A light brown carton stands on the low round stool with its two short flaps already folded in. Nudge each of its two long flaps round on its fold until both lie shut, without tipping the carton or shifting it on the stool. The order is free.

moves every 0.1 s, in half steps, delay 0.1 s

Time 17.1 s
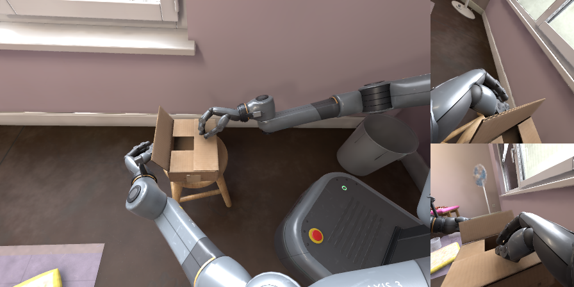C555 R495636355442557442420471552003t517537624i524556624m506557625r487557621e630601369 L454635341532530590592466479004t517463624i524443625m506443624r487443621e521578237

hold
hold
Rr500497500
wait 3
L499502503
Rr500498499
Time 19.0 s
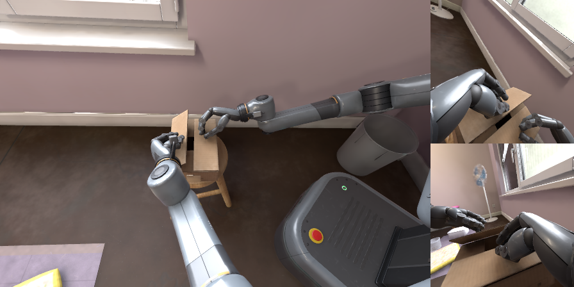C555 R495636355442557442420471552003t517537624i524556624m506557625r487557621e630601369 L477628344545544577589472464003t517463624i524443625m506443625r487443621e519565228

L517528503
L509526500
L504522500
L503514501
L500506500
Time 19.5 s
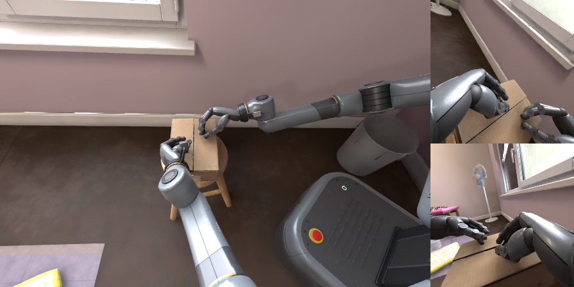C555 R495636355442557442420471552003t517537624i524556624m506557625r487557621e630601369 L481635345546544577589472463003t517463624i524443625m506443625r487443621e521571228

hold
hold
R501500502 L500496500
R501488502 L500484500
R500472500 L498466501
R501460497r500501500 L500458500
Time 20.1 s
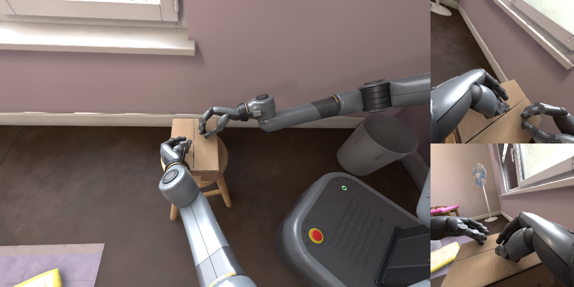C555 R496636356442558442420472553003t517537624i524556624m506557625r487555621e630600370 L481634345546544577589472463003t517463624i524443625m506443625r487443621e521570227

R500472500 L500474500
R500492500 L500492500
Rr500501500
hold
hold
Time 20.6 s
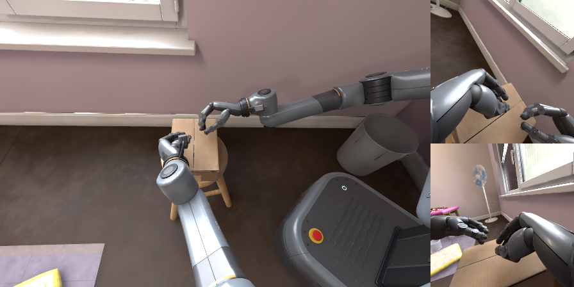C555 R496630355442557442420472553003t517537624i524556624m506557625r487557620e630597374 L481628345546544577589472463003t517463624i524443625m506443625r487443621e520565226

L500500500
R505490502t500494500i501506501m500506500r499506500 L500490496t500505500i500495500m500494500r500495500
R515474504t500488500i501512501m500511500r499511500 L500474489t500511500i501489500m500489500r499489500
R531458510t500484500i501516500m500512500r499511500 L501458478t500516500i501484500m500484500
R550450515t500482500i502517500m500514500r499512501 L501448462t500518500i502483500m500483500r499488500e504440465
R565448519t500482500i502517500m500515500r499515501 L500446452t500518500i502483500m500483500r499485500e509438461
